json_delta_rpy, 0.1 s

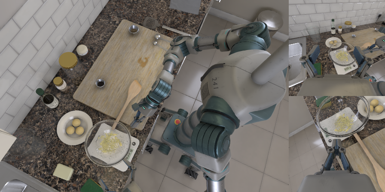R 301 259 129, 19 72 -66, 92 -37 -13, 0. L 264 472 281, 92 -32 -24, -33 -94 -1, 96. Camera 173 451 1075, 15 -33 -93, -87 -49 3

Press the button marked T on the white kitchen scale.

{"right": {"position": {"x": -9.4, "y": 1.3, "z": -13.6}, "rotation": {"roll": -0.8, "pitch": -1.8, "yaw": 1.8}}}
